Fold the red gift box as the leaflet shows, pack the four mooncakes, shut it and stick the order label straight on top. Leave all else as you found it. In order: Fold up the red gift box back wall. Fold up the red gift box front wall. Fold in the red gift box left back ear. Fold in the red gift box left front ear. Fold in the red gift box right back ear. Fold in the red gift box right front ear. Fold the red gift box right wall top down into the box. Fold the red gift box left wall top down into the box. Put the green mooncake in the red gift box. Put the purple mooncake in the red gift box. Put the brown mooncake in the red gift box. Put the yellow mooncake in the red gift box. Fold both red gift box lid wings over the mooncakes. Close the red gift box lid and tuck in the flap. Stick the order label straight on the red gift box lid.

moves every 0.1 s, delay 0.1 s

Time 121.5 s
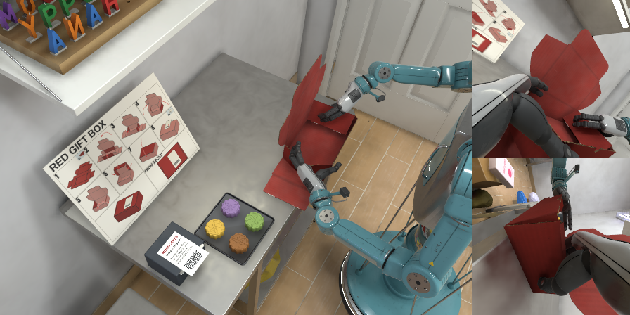C553 R576767502435574518453479414034t515525624i521575625m504572625e688736513 L563760452544506590588517456096t515522618i522384618m501384620e614747352

Rt500499500i500494500 Lm500499500
Rt500501500 Lm501499500
hold
R500500501t500502500i501495499m500499500 Lm501500500
R501496501499501500500t500502500i500496499 L500500500
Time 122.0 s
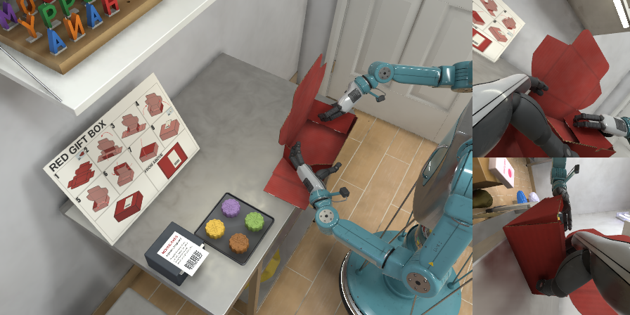C553 R576767502435574518453479414035t515521624i521571626m504572625e688736513 L563760452544506590588516456096t516522618i522384618m503383619e614747352

R501490502497501500500t501508498i500493498m500498499 L500498500
R502486501496501500500t501516497i499490498m500496499 L500497501
R502484498496500499500t501517496i500489497m500495499 L499497501m501501500
R502485496495499498500i500489498 L497496501
R502485496495499497500t502509498i500490498 L497496502
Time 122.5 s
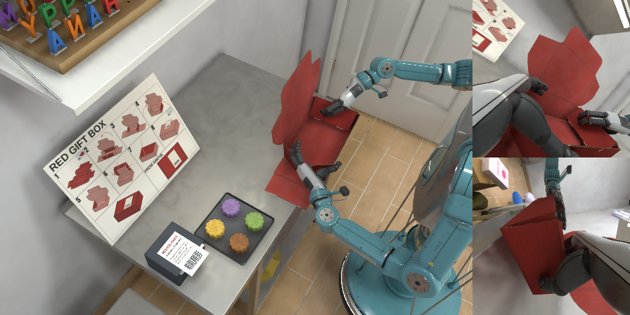C553 R577762502436576515451476416024t515528623i521567625m504568624e688735514 L563759452544506590588516456096t516522618i522384618m503383619e614747351

R501491496496499498500t502505499i499492498 L498498502
Rt502504499i499494498m500501500
R500500498t502504500i499496499m500501501 Lt499499500
Rt502503500i500498500m500502501
Rt502503500i500499500
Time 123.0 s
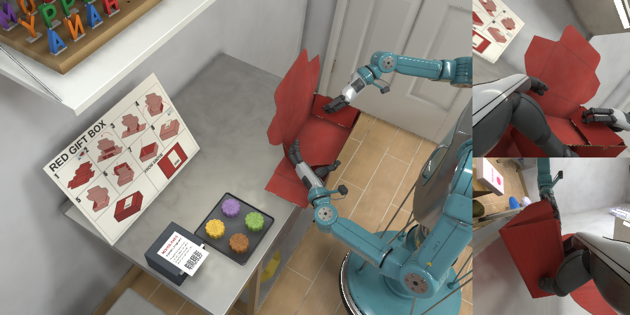C553 R578758501438578510452473417026t514525624i521565625m504567624e688734516 L562758452544506590588516455096t516523617i522384618m504384619e613747351

R500500499t502503500
Rt501502500i500500499
Rm500501501
Rt501502499m500501500
Rm500501500
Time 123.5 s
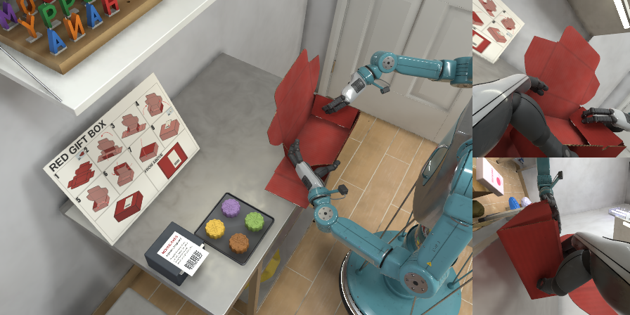C553 R578758500438578510452472417029t515523625i521566625m504568625e688734516 L562758453544506590588516456096t515522617i522384618m504384619e613747351

Ri500499501 Lt501500501
Rt501506499i500498500
R500503501501500500500t501510498i500496499m500498499
R499509503503501501500i500495498
R499514505504501502500t501507499i500496499 Lt500499500
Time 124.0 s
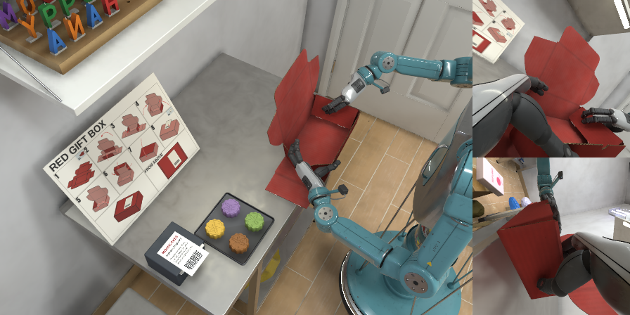C553 R578759501438578510452473417028t515525624i521566625m504569625e688734516 L562758453544506590588516456096t516523618i522384618m504384619e613747351

R499515505505501503500t501503500
R499514504505501502500t500501500i500498500
R498514503504501500500t500501500i500499500m500500501
R498514503504500498500t500501500
R498513502504500498500t499500500
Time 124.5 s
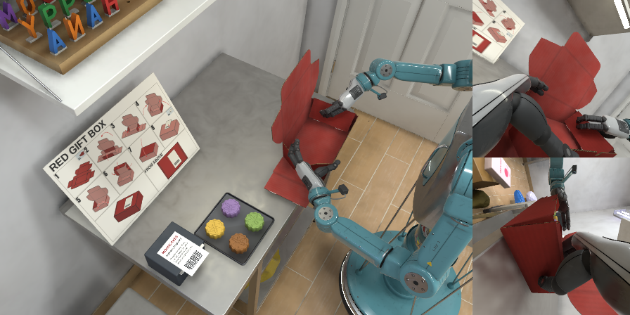C553 R577766503436575518451478416023t516528624i521564625m504567624e688735513 L562758453544506590588516456096t516522618i522384618m504384619e613747351

R499512501503500498500t500499500
R499507501i500499500 L500500500
Ri500499500
Rm500501500
hold
